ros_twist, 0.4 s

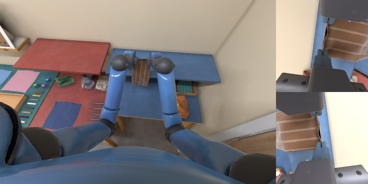R 642 -8 1243, 76 27 -58, 60 3 80, 3. L 641 86 1243, 78 -18 -59, -60 2 -80, 3. Base. Camera 98 8 1755, 51 6 -86, 11 -99 0

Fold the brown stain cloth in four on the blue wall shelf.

right_twist: {linear: {x: 0.105, y: 0.001, z: 0.001}, angular: {x: -0.01, y: 0.06, z: 0.00}}
right_gripper: {position: 0.000}
left_twist: {linear: {x: 0.108, y: 0.003, z: 0.001}, angular: {x: 0.00, y: 0.05, z: 0.00}}
left_gripper: {position: 0.004}
cmd_vel: {linear: {x: 0.000, y: 0.000}, angular: {z: 0.000}}
